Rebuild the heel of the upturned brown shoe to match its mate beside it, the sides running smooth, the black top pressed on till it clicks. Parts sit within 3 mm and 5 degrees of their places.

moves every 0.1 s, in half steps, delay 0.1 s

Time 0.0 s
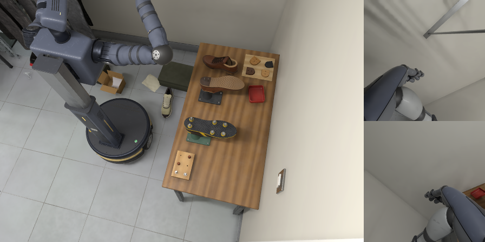C565 R483735544546530584587506450096t515488623i521606624m504606625r487607622l472604602e463753449 L371768606598514489491486401096t515512623i521394624m504394625r487393622l472396602e272823585

hold
B500500498
B500500494
B500500488
B500500482
B500500477
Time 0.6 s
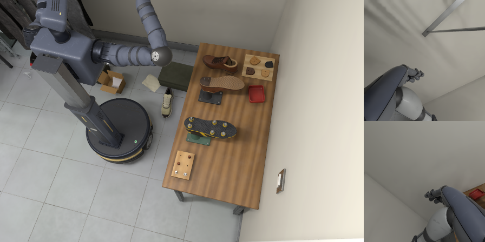C565 R484735540548530583585506448096t515488623i521606624m504606625r487607622l472604602e462753447 L374768606598514487489486402096t515512623i521394624m504394625r487393622l472396602e274823586

R500500497 B500500471
R500500497 L502500499 B500500465
B500500460
B500500456
B500500451
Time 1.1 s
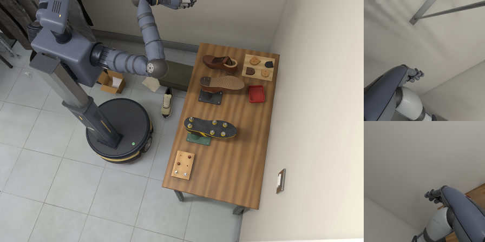C565 R491735520558530576578506438096t515488623i521606624m504606625r487607622l472604602e458754432 L390768599596514474476486404096t515512623i521394624m504394625r487393622l472396602e287823592

B500500446
R500500497 B500500441
L502498499 B500500437
B500500433
B500500430
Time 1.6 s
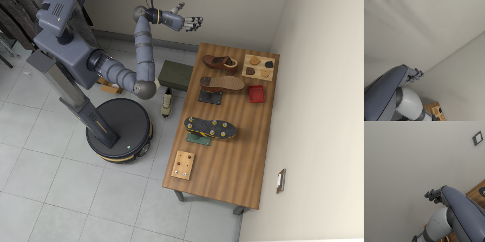C565 R496735485573530561562506422096t515488623i521606624m504606625r487607622l472604602e446754407 L415768584588514454456486412096t515512623i521394624m504394625r487393622l472396602e313823599

B500500427
B500500424
R499498498 L499500498 B500500422
B500500420
B500500418
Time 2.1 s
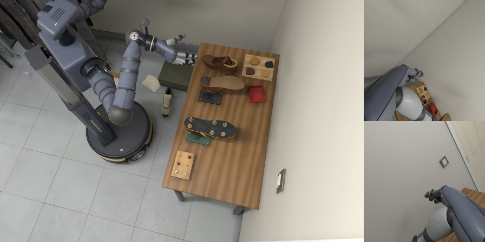C565 R492735438588530538538506408096t515488623i521606624m504606625r487607622l472604602e421754378 L442768557571514431432486428096t515512623i521394624m504394625r487393622l472396602e348822601

B500500416
B500500416
B500500415
B500500415
B500500415
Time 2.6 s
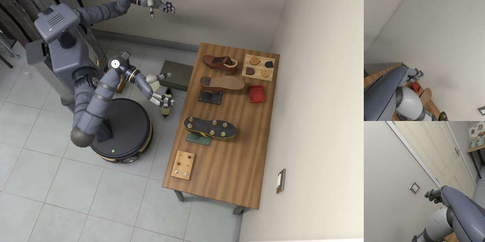C565 R471735391595530508506506400096t515488623i521606624m504606625r487607622l472604602e385754356 L462768518545514412413486453096t515512623i521394624m504394625r487393622l472396602e386823590

B500500416
B500500417
B500500419
B500500421
B500500423
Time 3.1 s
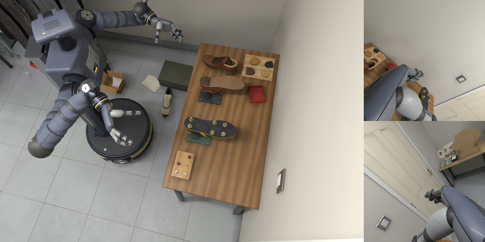C565 R437735352593530478475506403096t515488623i521606624m504606625r487607622l472604602e344754346 L468768477515514402403486483096t515512623i521394624m504394625r487393622l472396602e419823569

B500500425
B500500429
B500500432
B500500436
B500500440
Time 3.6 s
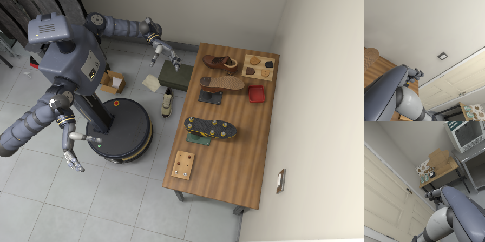C565 R399735329583530453450506414096t515488623i521606624m504606625r487607622l472604602e308754349 L463768440488514402402486510096t515512623i521394624m504394625r487393622l472396602e440823542

R501500502 B500500445
L501500502 B500500449
B500500453
B500500458
L500500503 B500500464
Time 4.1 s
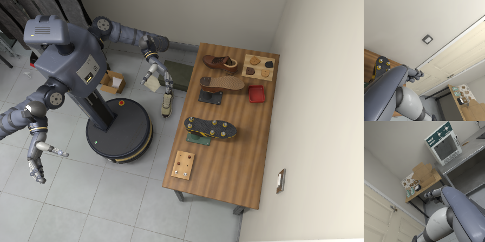C565 R368735319572530438434506426096t515488623i521606624m504606625r487607622l472604602e281754357 L453768416469514406405486529096t515512623i521394624m504394625r487393622l472396602e451823518

R501498502 B500500470
B500500475
B500500480
R501500502 L501500502 B500500486
R503500500 L503500503 B500500492
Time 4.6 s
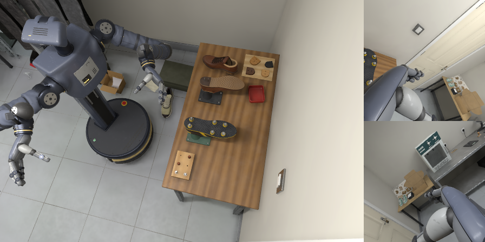C565 R352735317566529431426506433096t515488623i521606624m504606625r487607622l472604602e268754364 L446768404460514410409486538096t515512623i521394624m504394625r487393622l472396602e455823505

B502500498
L501500502 B510500507
B524500518
R509504495 B538501528
R518506493 B548502536
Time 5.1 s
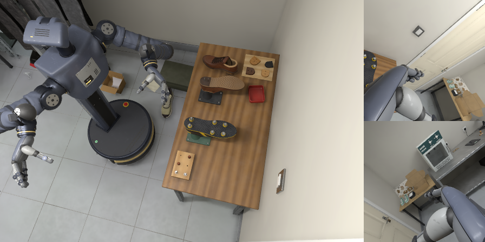C565 R360734315568529432428506431096t515488623i521606624m504606625r487607622l472604602e274753361 L452767404462514409408486536096t515512623i521394624m504394625r487393622l472396602e459823504

L515506495 B555502541
R508500501 B558502541
B557502540
L495498504 B551502536
B540501529
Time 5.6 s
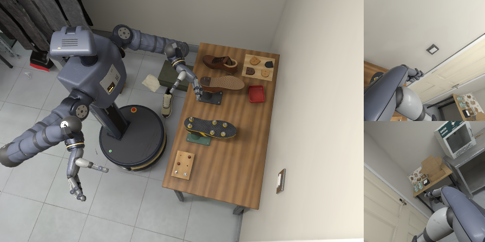C565 R414735304577530443439506421096t515488623i521606624m504606625r487607622l472604602e317753338 L490768407476514404403486522096t515512623i521394624m504394625r487393622l472396602e479823507

R493498504 B527501519
B513500509
R483494504 L486494502
R486496502 L487494500 B500500500
B502500501
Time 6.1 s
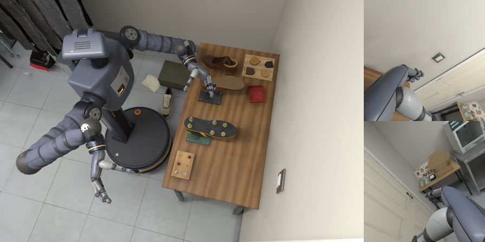C565 R429735303580530447443506418096t515488623i521606624m504606625r487607622l472604602e336753330 L501768409481514403403486517096t515512623i521394624m504394625r487393622l472396602e487823509

B503500502
L510504499 B504500503
B505500504
B506500505
B506500505
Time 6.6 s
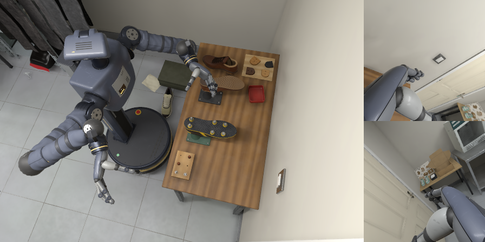C565 R433735302580530448444506417096t515488623i521606624m504606625r487607622l472604602e339753329 L504768410482514403402486516096t515512623i521394624m504394625r487393622l472396602e489823509

R500500500 B507500505
B508500506
B508500506
B509500507
B509500507
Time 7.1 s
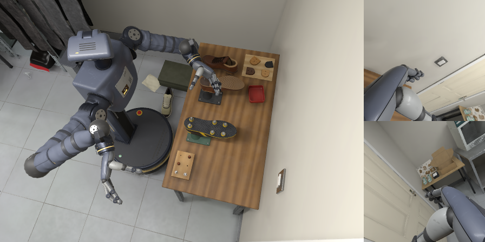C565 R440735302581530450446506416096t515488623i521606624m504606625r487607622l472604602e345753327 L508768411484514402402486514096t515512623i521394624m504394625r487393622l472396602e491823510

B510500507
B510500507
B510500508
B510500508
B511500507
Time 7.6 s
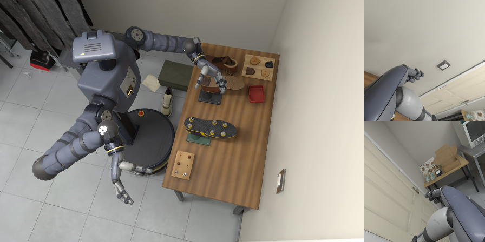C565 R450735302583530452448506415096t515488623i521606624m504606625r487607622l472604602e354753324 L515768413487514402402486511096t515512623i521394624m504394625r487393622l472396602e495823511

B511500507
B511500508
B511500508
B510500507
B509500507
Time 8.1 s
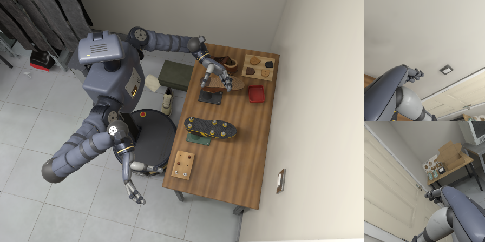C565 R459735302584530454451506413096t515488623i521606624m504606625r487607622l472604602e363753322 L521768414490514402401486508096t515512623i521394624m504394625r487393622l472396602e498823513

B509500507
B509500507
B509500506
B508500506
B507500505
